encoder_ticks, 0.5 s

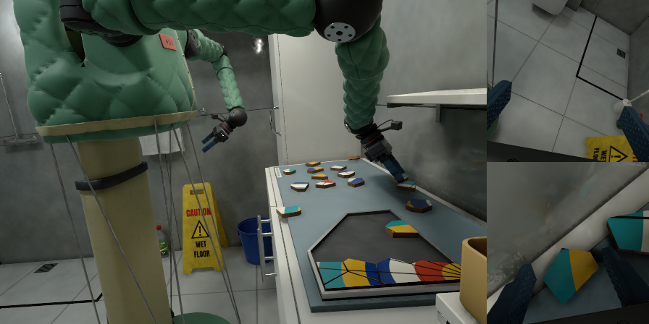R joints 80 12 -116 89 -136 73 -65, 810 68 34, 53 -19 -83, -34 -94 0, 69. L joints 8 97 -73 141 91 -77 64, 65 433 122, -82 -14 -55, -29 94 20, 110. Torso joints 859. Camera 515 -878 305, -20 96 -20, 98 18 -11
2958,2189,731,3064,501,2882,1311,69,2140,3149,1220,3658,3080,1174,2774,110,859

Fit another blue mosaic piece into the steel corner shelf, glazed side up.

2956,2189,730,3062,499,2880,1312,69,2140,3149,1220,3658,3080,1175,2774,110,859
